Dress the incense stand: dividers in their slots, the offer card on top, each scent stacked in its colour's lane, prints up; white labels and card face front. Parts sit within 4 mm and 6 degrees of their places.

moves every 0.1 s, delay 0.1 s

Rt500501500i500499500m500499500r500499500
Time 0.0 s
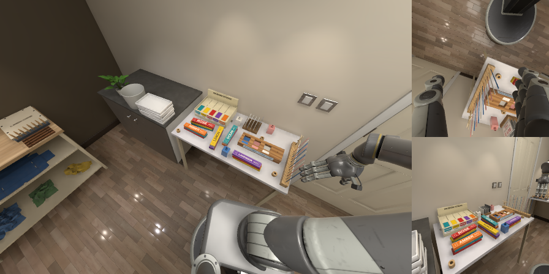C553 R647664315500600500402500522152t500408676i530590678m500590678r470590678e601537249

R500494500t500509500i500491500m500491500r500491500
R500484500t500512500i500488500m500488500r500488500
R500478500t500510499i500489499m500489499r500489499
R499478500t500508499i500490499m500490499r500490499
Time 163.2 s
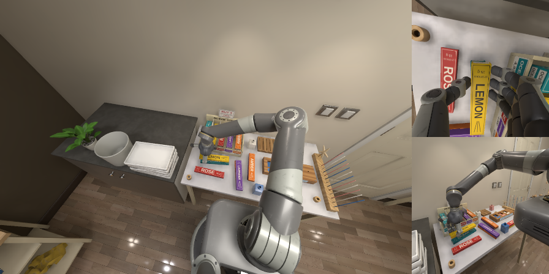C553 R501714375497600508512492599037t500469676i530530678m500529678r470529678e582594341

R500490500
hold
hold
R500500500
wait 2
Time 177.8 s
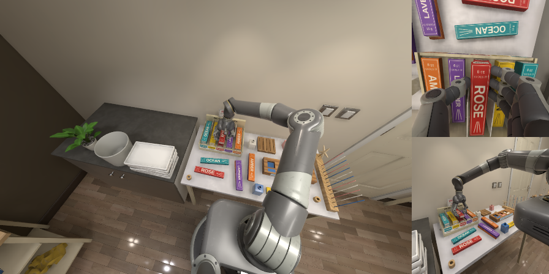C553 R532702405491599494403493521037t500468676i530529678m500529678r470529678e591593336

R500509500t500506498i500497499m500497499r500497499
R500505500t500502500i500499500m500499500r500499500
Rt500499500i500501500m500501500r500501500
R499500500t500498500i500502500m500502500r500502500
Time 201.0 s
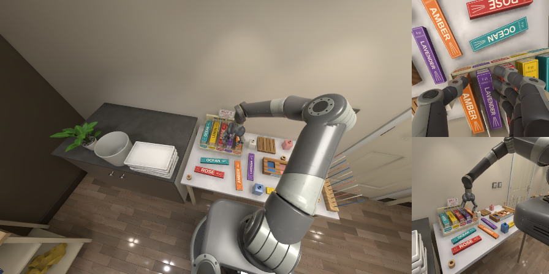C553 R544697391493600496416496554051t500462676i530536678m500536678r470537678e591569325

R447500478501532499500e442468502
R449500479501532499500e450476500
R452505479500532500500e455486501
R454513480500533500500e455495504
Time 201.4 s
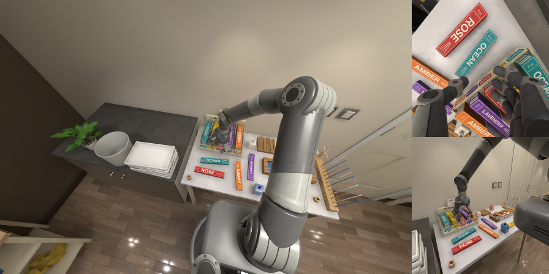C553 R519698380494600501458497590051t500462676i530536678m500536678r470537678e562555327

R459523483500532500500
R466532486500529500500
R477533490500523500500
R486526494500516500500
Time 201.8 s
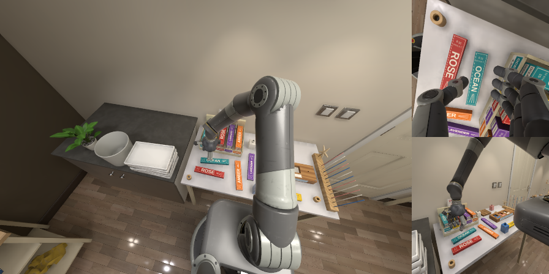C553 R504710374495600503500497600051t500462676i530536678m500536678r470537678e544559331

R494515497500508500500
R498507499500503500500
hold
hold
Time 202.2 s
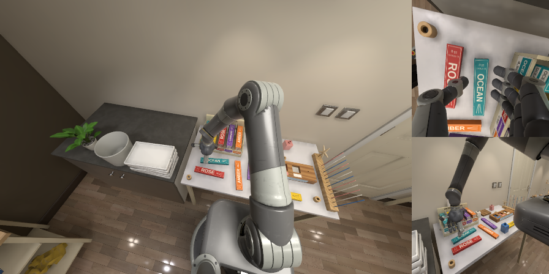C553 R502715373496600503508497600051t500462676i530536678m500536678r470537678e539561332

hold
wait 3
R500502500
R501506500
R501516502
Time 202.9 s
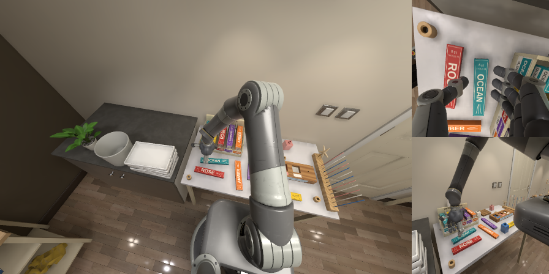C553 R502715373496600503508497600051t500462676i530536678m500536678r470537678e539562333

R501524503
R501525502
R500522501501501500500
R501516500
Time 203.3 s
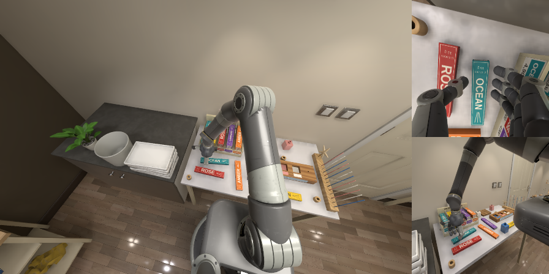C553 R502725374496600503508498600051t500462676i530536678m500536678r470537678e536570337

R499511500t500504500i500496500m500496500r500495500
R500506500t500505500i500495500m500495500
Rt500505500m500495500r500495500
Rt500505500i500495500m500495500r500495500
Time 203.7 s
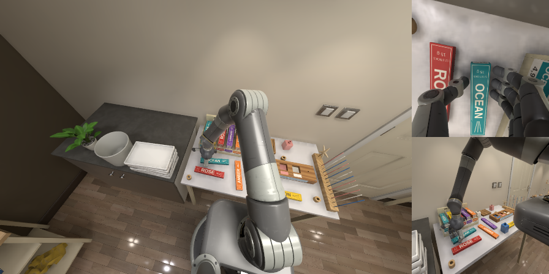C553 R502729374496600504508497600044t500465676i530533678m500533678r470533678e535572338

R500500500t500505500i500495500m500496500r500496500
Rt500503500i500499500m500499500r500499500
Rt500505498i500499499m500498499r500498499
Rt500508498i500498499m500497499r500497499
R500499500t500507498
R500496500t500508498i500496499m500496499r500495499
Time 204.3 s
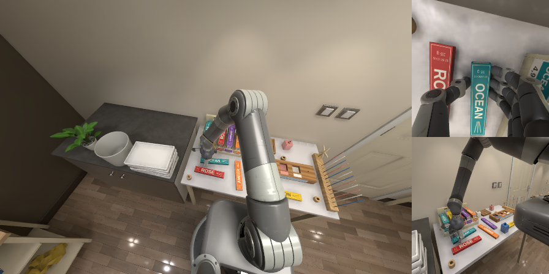C553 R502729374496600504508497600038t500469676i530530678m500530678r470530678e535572338

R500488499t500507498
R501479499
R501470500
R500468500
